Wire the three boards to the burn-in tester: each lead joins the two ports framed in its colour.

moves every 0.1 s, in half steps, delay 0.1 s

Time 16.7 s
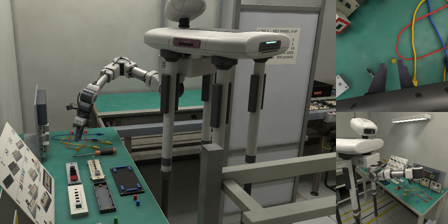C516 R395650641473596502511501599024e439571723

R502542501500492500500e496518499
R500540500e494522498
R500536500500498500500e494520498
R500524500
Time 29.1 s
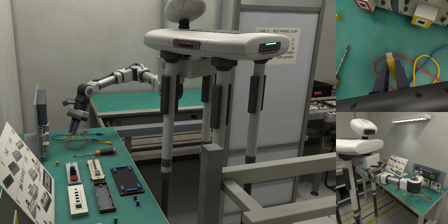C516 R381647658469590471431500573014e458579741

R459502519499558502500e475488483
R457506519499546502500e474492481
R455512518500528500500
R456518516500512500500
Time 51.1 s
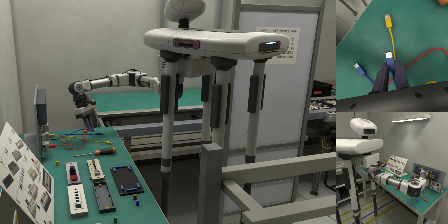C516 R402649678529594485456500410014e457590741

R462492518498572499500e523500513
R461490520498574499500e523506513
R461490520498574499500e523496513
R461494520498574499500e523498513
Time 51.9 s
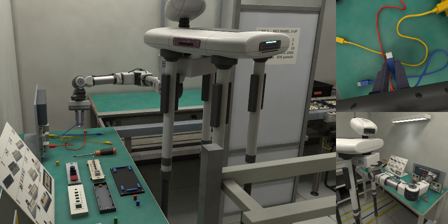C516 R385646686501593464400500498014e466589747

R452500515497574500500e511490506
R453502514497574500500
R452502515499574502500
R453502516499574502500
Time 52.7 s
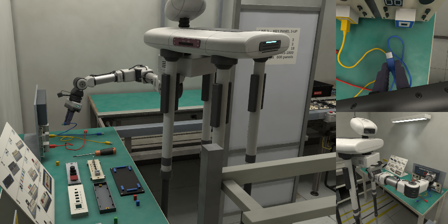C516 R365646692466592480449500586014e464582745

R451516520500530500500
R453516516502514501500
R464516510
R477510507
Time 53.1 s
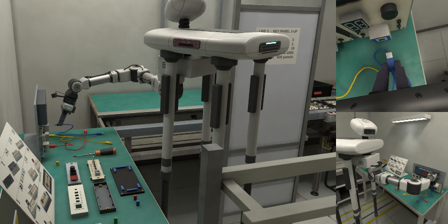C516 R355649696463592487466500594014e458584741

R488504506
hold
hold
hold
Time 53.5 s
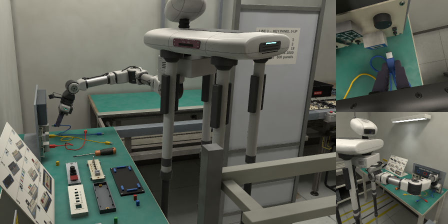C516 R352650697462592487466500594014e457585741

R501500493
R501502486
R502504476
R500504472500500497500
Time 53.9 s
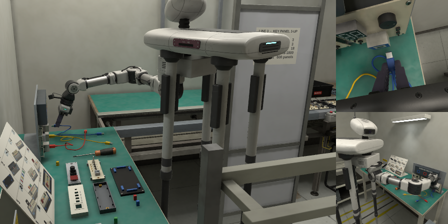C516 R353651694462592487466500594014e456585740

R496502476e485494493
R490500484e489492491
R486500492
R484502495499500502500
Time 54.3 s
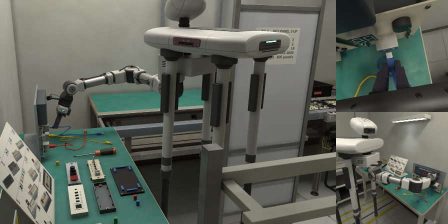C516 R351651690464592486466500594014e453584738

R485498496
R491500495
hold
hold
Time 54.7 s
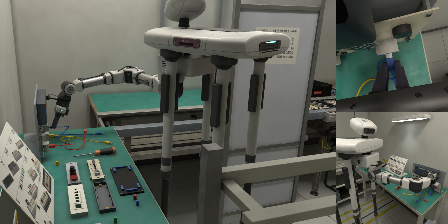C516 R349651690463592486466500594014e451584737

R497500497
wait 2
R494500495
R489500494
R483500492499500504500
R476500491
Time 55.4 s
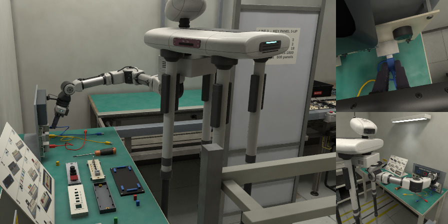C516 R349651690464592487466500594014e451585736

R475500490498500506500
R475500490
hold
hold
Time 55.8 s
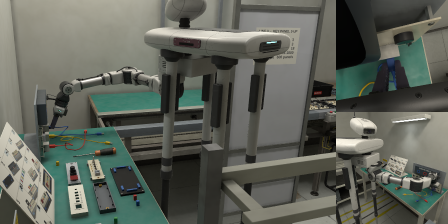C516 R348651689464592487467500594014e449585735

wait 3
R485500493
R488500496498498506500
R485500493498498506500
R479500491497498507500
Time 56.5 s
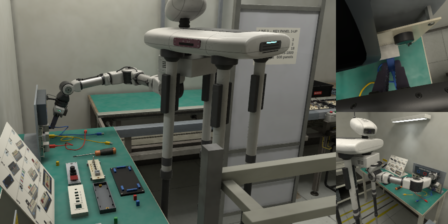C516 R348651689464592487467500594014e449585735

R473500489497498510500
R469500488
hold
hold
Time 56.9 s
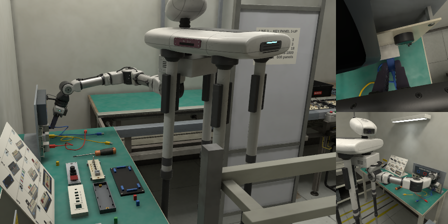C516 R347651689464592487467500594014e449585735

R473502489497500510500
hold
R475502490
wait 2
R481502492498498509500
R489502494498498506500
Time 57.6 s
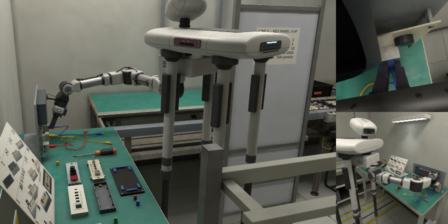C516 R347651689464592487467501594014e449585735

R497502497500498503500e502494501
R501502498500498500500
R503502497
R503502497
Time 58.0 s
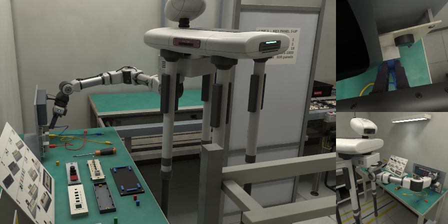C516 R347651689463592487467500594014e449584736

hold
hold
R504502498500498500514
hold
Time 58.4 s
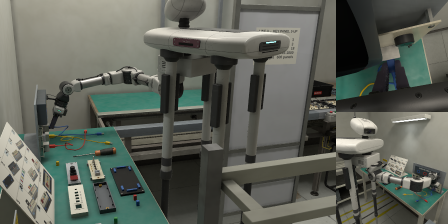C516 R347651689463592487466500594014e450584736

hold
hold
hold
hold
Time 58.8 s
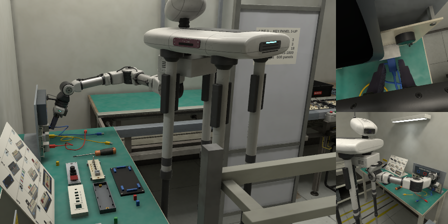C516 R348651689463592487466500594028e450585736

hold
hold
R502492501
R506484502
R518472507500502500500
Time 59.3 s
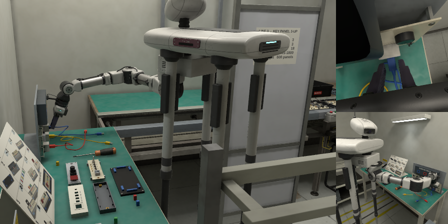C516 R348649689463592487466500594028e451584736

R530462511500506500497
R540462517501516498500e532466521
R548468520500530497500e533460519
R550480527500548497500e533458516
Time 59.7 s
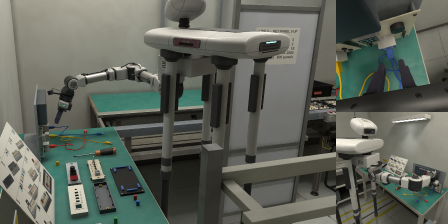C516 R356642692462592491477500597028e457577741

R550488530500562497500e525462510
R550492530501568496500e519462505
R550494527499570494500e514466501
R550498527498572496500e508474499
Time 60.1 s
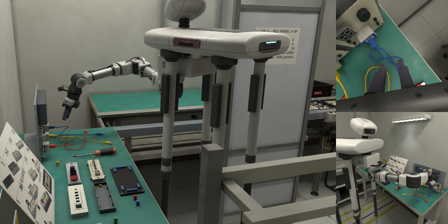C516 R367640699465593509524500597025e462569742

R550504525498572496500e508476499
R548512523498572496500
R548520520498572496500
R546528519498570496500e494504498
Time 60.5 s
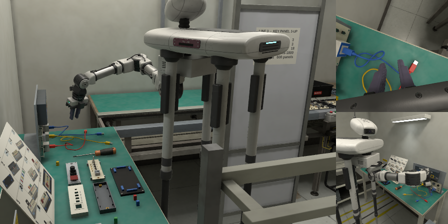C516 R377642704476594523570500572025e463567742

R545532518497570497500e494504498
R541532515497568497500
R541530513497562497500
R531522509498546499500
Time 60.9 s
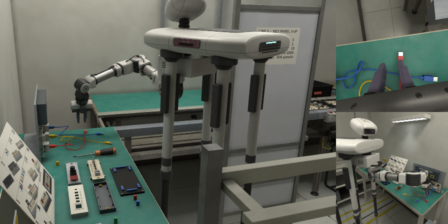C516 R386649707490595530595500531025e462569742

R519514508498530499500
R509506505500514500500
hold
R500500500500500500500
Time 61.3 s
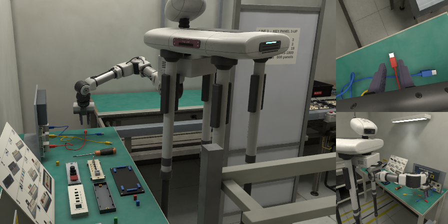C516 R389651708495595530599500517025e462571743

hold
hold
R501510498
R501522498500498500500e494506498
R500536497500496500500e496510499
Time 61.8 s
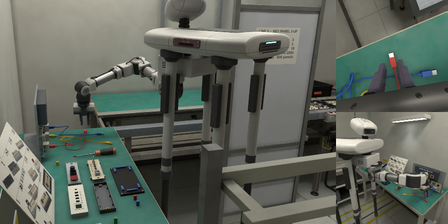C516 R389653708495595530598500518025e461571743

R498542499500494500500
R501542498
R498534499
R500524500
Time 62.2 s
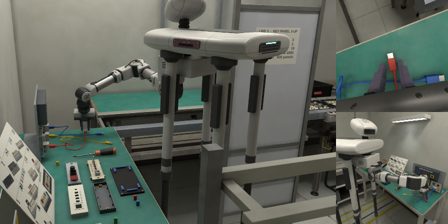C516 R389661708494595530598500520025e460576742

R500516500
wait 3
R500500500500500500475
hold
hold
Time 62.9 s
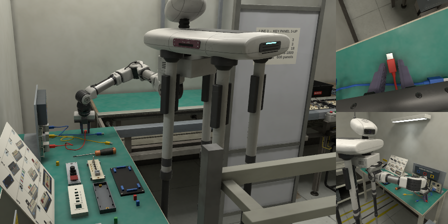C516 R389663708494595530598500520025e460577742

hold
hold
hold
R500496500
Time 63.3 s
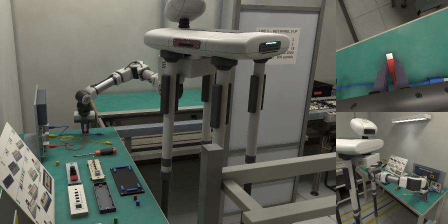C516 R389663708494595530598500520014e460577742

R500486500
R500470497500498500500
R498452496500494500500e504470498
R493442489500484500500e505460497
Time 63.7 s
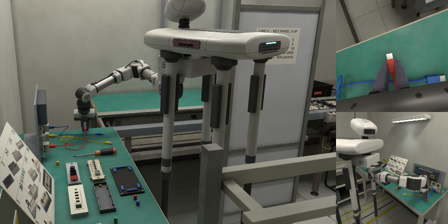C516 R389657708493595530598500522014e461574742

R486440476500468500500
R480444461502452501500
R473446450502438501500e498474493
R470450445502430501500e496476492
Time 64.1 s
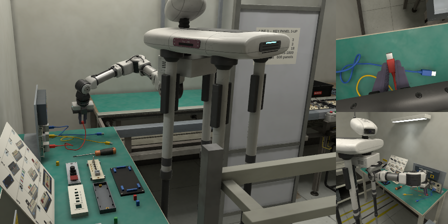C516 R385645700483595527585500552014e461567741

R470450442500428500500e496478492
R469452439499428502500e498484493
R469450439500426503500e497490495
R472450439502426501500e494496495
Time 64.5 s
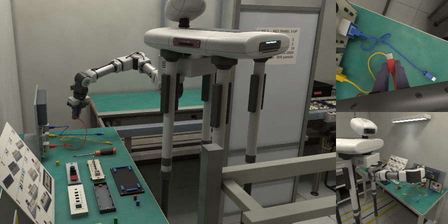C516 R378634687471595515547500588014e460563740

R474450440502426501500e492496494
R474452440499428502500e491498492
R474452440499428502500
R475454439499434502500
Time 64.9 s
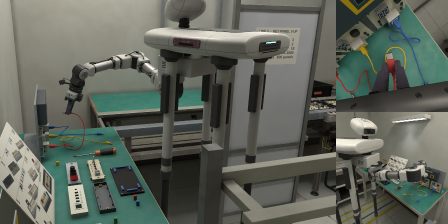C516 R373624675467594498496500600014e458563738

R474458440500446503500
R476466444499462502500e469500478
R479474447500480500500e465490470
R481480457500492500500
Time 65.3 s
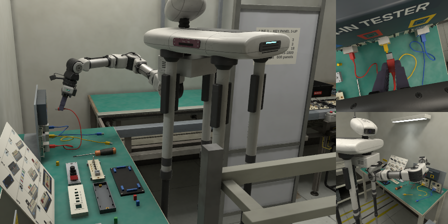C516 R368616662468594488467501594014e451563733

R487488469
R493494484
hold
hold
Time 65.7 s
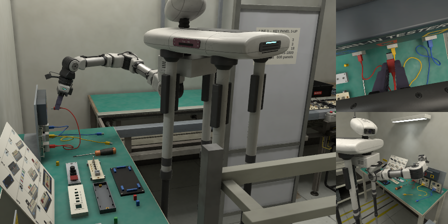C516 R366615658468594488466500594014e448563730

hold
R494500498
R487500497
R483500496
R481500495499500502500
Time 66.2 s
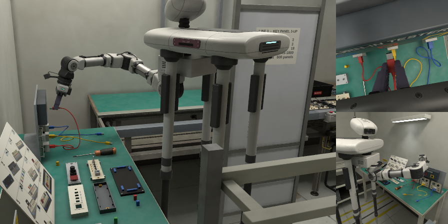C516 R364615657468594488466500594014e447563729

R482500493
R484500495
R488500496
R490500497
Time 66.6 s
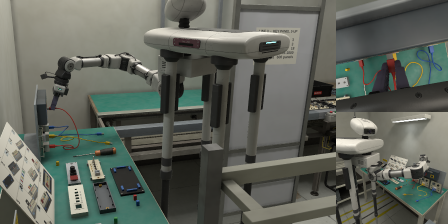C516 R361615656468594488466501594014e444564727

R494500498500500503500
hold
hold
R494500498
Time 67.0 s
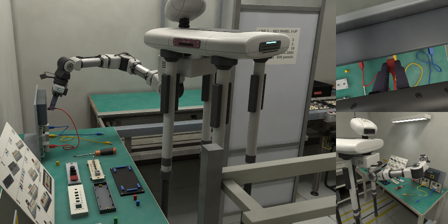C516 R360615656467593488466500594014e444564727

R490500497
R484500495499500502500
R478500492499500504500
R478500492e493498492
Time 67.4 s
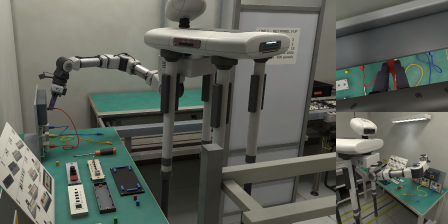C516 R359615656467594488466500594014e443565725

R479500494498500506500e495496493
R479500494
R479500494
hold
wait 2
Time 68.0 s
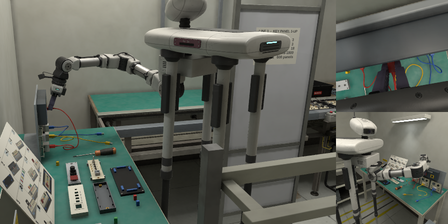C516 R359615656467594488467500594014e443564725

R485500496498498506500
R491500498499498504500
R498500499499498502500
R503500500
R503500500500500500500
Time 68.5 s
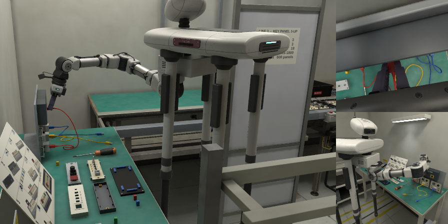C516 R359615656467594488466500594014e443564726

hold
hold
R503500500500498500514
hold
hold
